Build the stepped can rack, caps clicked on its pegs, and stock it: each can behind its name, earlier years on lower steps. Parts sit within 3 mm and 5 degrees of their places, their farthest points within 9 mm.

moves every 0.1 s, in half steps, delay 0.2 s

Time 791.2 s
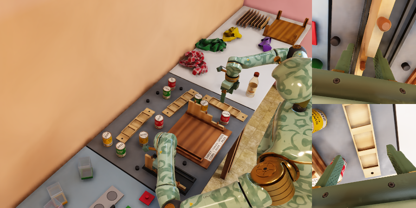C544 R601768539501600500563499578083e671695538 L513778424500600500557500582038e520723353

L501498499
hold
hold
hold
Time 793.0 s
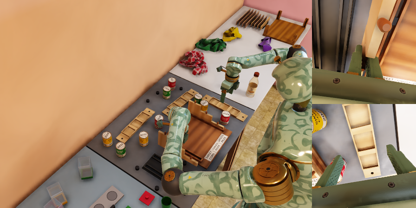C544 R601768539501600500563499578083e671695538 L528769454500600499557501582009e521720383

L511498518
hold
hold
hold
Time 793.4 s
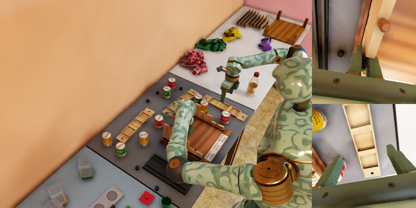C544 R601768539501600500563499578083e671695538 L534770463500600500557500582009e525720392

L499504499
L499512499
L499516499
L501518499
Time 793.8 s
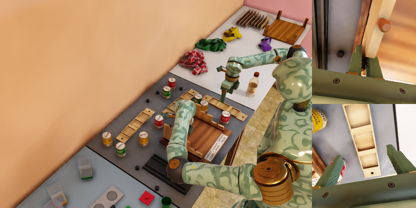C544 R601768539501600500563499578083e671695538 L533770463500600500557500582009e525720392

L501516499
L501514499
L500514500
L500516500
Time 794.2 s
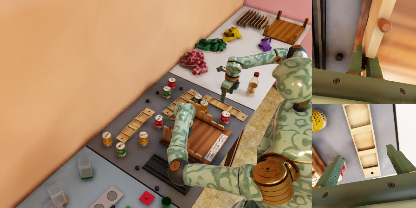C544 R601768539501600500563499578083e671695538 L533774463500600500557500582009e526722392

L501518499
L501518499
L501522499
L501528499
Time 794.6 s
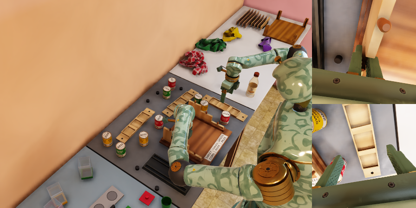C544 R601767539501600500563499578083e671695538 L533776463500600500557500582009e527723392

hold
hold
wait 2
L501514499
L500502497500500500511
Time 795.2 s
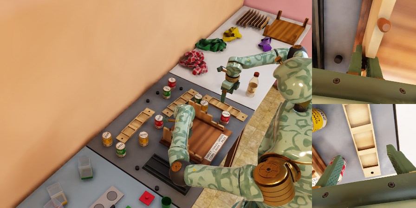C544 R601768539501600500563499578083e671695538 L533776463500600500557500582009e527723392

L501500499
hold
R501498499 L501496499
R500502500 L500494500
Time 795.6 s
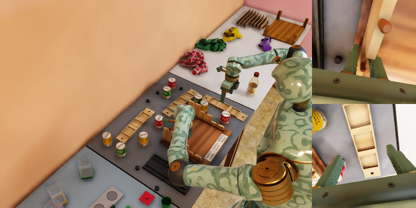C544 R601768539501600500563499577083e671695538 L533777463500600500557500582020e527724392

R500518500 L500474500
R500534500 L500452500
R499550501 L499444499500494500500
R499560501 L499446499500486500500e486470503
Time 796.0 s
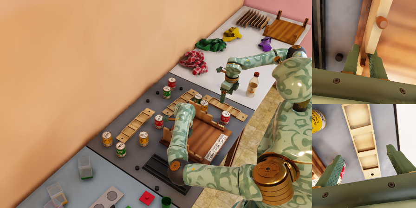C544 R601770539501600500563499577083e671696538 L533773463500600500557500582020e526722392

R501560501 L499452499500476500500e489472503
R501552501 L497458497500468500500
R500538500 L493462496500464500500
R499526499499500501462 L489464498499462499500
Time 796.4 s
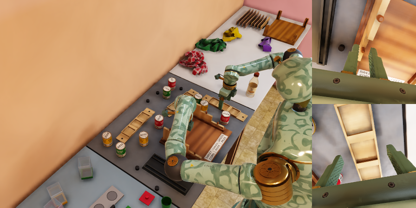C544 R601783539501600500563499578083e668700538 L533762463500600500546500589020e523716392

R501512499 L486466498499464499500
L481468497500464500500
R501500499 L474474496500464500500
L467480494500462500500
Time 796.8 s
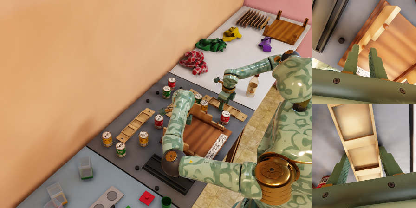C544 R601787539501600500563500578055e667702538 L530754463500600500520500598020e520708392

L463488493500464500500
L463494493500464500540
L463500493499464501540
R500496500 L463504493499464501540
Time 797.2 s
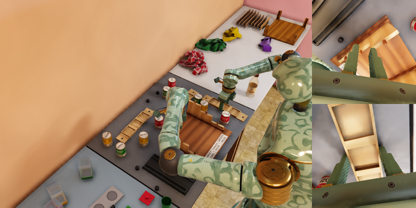C544 R601787539501600500563500578055e667702538 L523751462500600500492500600020e518703390

R500478500 L463508493500464500524
R500454500 L464510495500464500500
R500428494500496500500 L466510493501464501500
R498410487501492499500 L464512495501464501500
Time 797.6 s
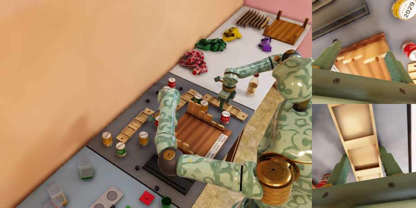C544 R601784539500600500563500578055e668702538 L515752460500600500465500594085e517702389

R489402476501484499500 L464512495500462500500
R483408465500474500500 L464512495500464500500
R478424456499466499500 L464512495501464501500
R477442452499464499500 L466514493500464500500
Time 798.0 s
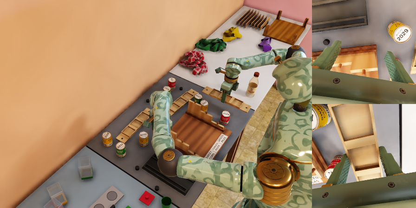C544 R599766536500600500556499583055e670696539 L507755459500600500441500581085e517702388

R475460450500464500500 L466512493500464500500
R476470449500462500500e465488506 L467510494499468501500
R476478449500462500500 L474508496500474503500
R474484449500462500500 L481506497501480501500
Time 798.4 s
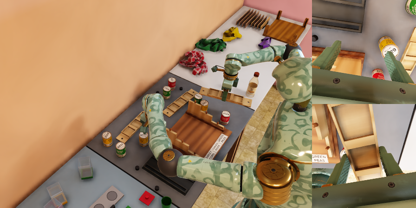C544 R594754526501600500532500595055e665693540 L499758458500600500422500562085e517702388

R475488450499464499500 L490504496500488500500
R475490450500464500500
R475492450500462500500
R475492450500462500500
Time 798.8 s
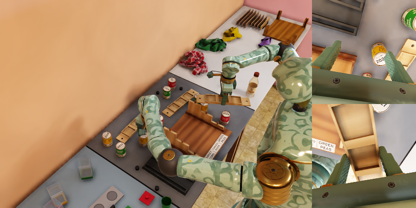C544 R588751515501600500504500600055e656692541 L496759457500600500414500551085e517702388

R475492450499464501500
R474492449499464501500
R475492450500464500500
R475494450500462500500
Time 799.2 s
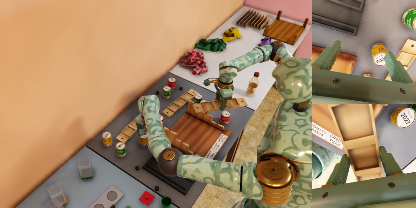C544 R582750504501600500477500597055e646691540 L496759457500600500414500552085e517702388

R475496450500464500500
R475500450500464500500
R475506450499464501500
R475514450497464500500
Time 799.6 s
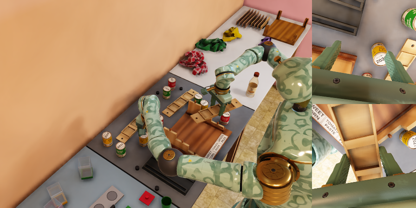C544 R577749493501600501451500587055e635691538 L496759457500600500414500552085e517702388

R474526452499464499500
R474538452500464500500
R478560459500470503500
R482576467500476503500
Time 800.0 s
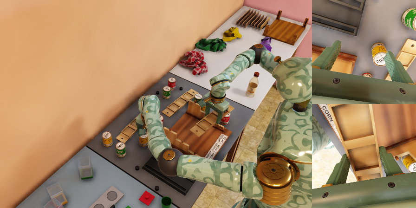C544 R571754483501600500429501570055e623692534 L496759457500600500414500552085e517702388

R491572481500486500500
R495558490500492500500
R500530497499498501500
R501508499
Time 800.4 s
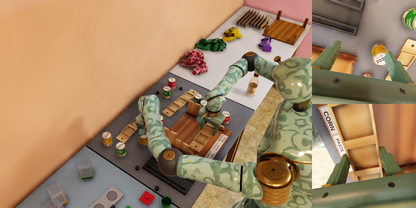C544 R568769477501600501419501558055e616700529 L496759457500600500414500552085e517702388

hold
hold
hold
hold
hold
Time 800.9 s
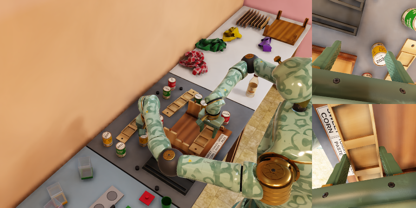C544 R567771477501600500418500558055e616702529 L496759457500600500414500552085e517702388

R500496500
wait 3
R501504496
R500510492
R501514493
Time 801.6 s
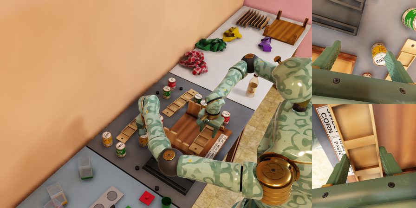C544 R567771477500600500419500558055e616702529 L496759457500600500414500552085e517702388

R500516497
R501516499
R501514499
R501514499
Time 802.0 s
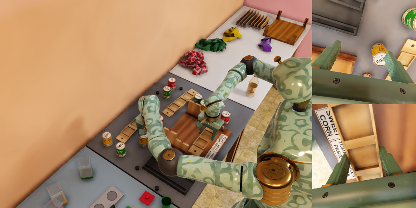C544 R567775476501600500418500558055e615704528 L496759457500600500414500552085e517702388

R500512500
R500510500
R501508499
hold
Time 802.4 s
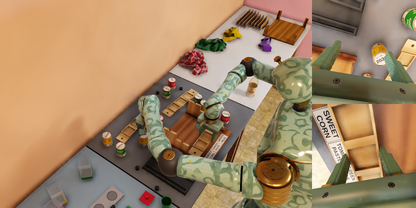C544 R567778476500600500418500558055e615706528 L496759457500600500414500552085e517702388

R501502499500500500500
hold
hold
R503504500500500500511
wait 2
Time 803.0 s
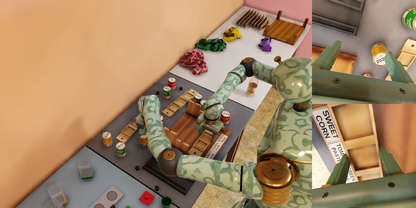C544 R567778476501600500418501558055e615706527 L496759457500600500414500552085e517702388

R500498500
R500488500
R500472500
R501452499
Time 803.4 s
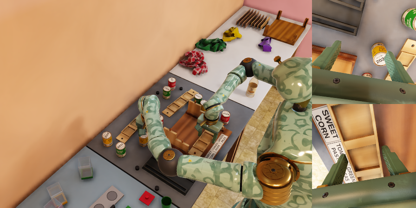C544 R567779476501600500418501558066e615707527 L496759457500600500414500552085e517702388

R501434499
R503426500
R500426500
R500434500500500500518
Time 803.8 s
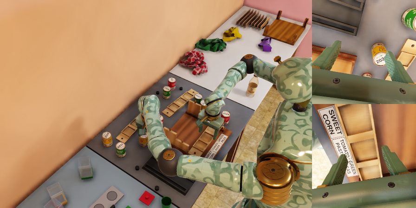C544 R567770476501600500418501558066e615701529 L496759457500600500414500552085e517702388

R500448500
R503466500
R501484499
hold
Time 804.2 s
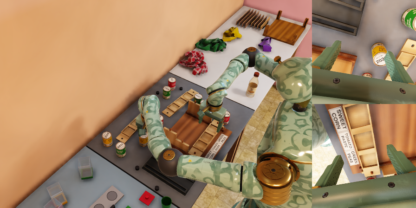C544 R567756476501600500419501558084e615693530 L496759457500600500414500552085e517702388

hold
hold
hold
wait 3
B501499500
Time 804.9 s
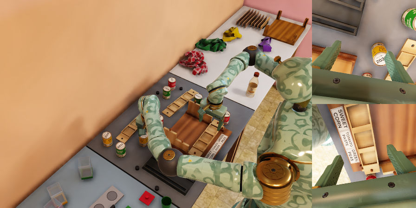C544 R567754476501600500419501558084e615692530 L496759457500600500414500552085e517702388

B503498500
B506497499
B508496498
B511495498
B513493498
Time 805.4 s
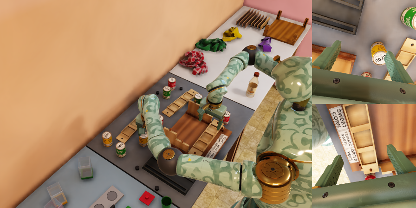C544 R567754477501600500419501558084e614692531 L495759459500600500414500552085e516702390

B514492498
B515492498
B517491498
B519490497
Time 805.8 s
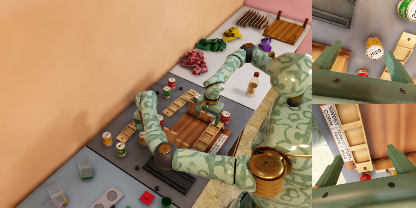C544 R564754483501600500419501559084e612692537 L493759465500600500415500552085e514702396

B520489497
B521489497
B521489497
B521489497
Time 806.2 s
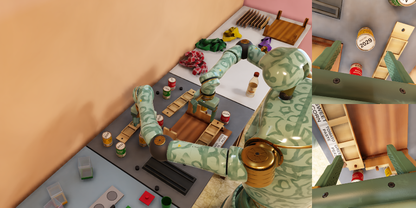C544 R560754491501600500419501559084e609692545 L489759474500600500415500553085e509702405

B521489497
B521489497
B520489497
B519490497
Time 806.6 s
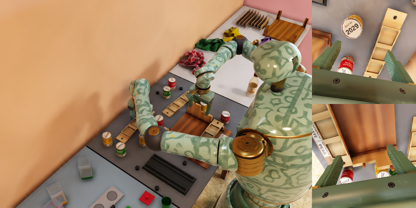C544 R556754501501600500420501560084e605692554 L485759484500600500416500554085e504702415

B518490497
B517491498
B515492498
B513493498
